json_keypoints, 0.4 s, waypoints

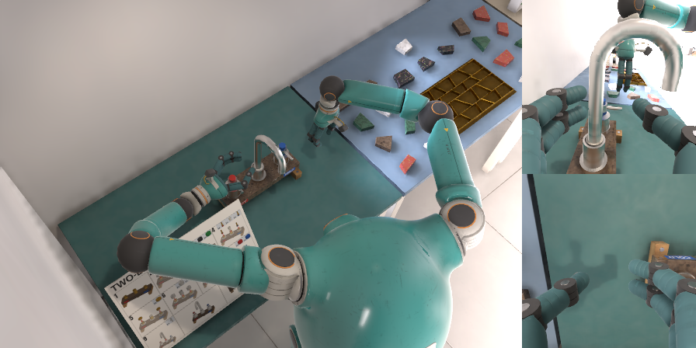R 537 -69 151, 0 0 -100, -46 89 0, 40, tips 0 -29 146, 12 28 147, -12 28 147. L 450 219 225, 44 -90 1, -90 -44 2, 46, tips 0 33 145, 12 -30 146, -12 -30 146. Base. Camera -382 400 1545, 51 -14 -85, -26 -97 1
{"right": {"points": [536.8, -68.7, 271.1, 550.8, -95.2, 151.2, 523.4, -42.2, 151.1], "thumb": [0.0, -28.9, 145.5], "index": [11.5, 27.9, 146.9], "middle": [-11.5, 27.7, 147.1]}, "left": {"points": [396.8, 326.4, 223.2, 420.2, 204.2, 225.5, 479.1, 233.1, 224.3], "thumb": [0.0, 32.6, 145.1], "index": [11.5, -30.2, 146.4], "middle": [-11.5, -30.1, 146.3]}, "base": [0.0, 0.0, 0.000]}

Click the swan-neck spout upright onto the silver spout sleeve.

{"right": {"points": [536.8, -68.9, 270.9, 550.8, -95.4, 151.0, 523.5, -42.4, 150.8], "thumb": [0.0, -28.5, 145.6], "index": [11.5, 27.4, 146.8], "middle": [-11.5, 27.5, 147.1]}, "left": {"points": [362.7, 333.1, 231.2, 385.6, 210.9, 233.5, 444.7, 239.6, 232.3], "thumb": [0.0, 32.2, 145.1], "index": [11.5, -30.5, 146.3], "middle": [-11.5, -30.0, 146.2]}, "base": [-0.1, 0.1, 0.000]}
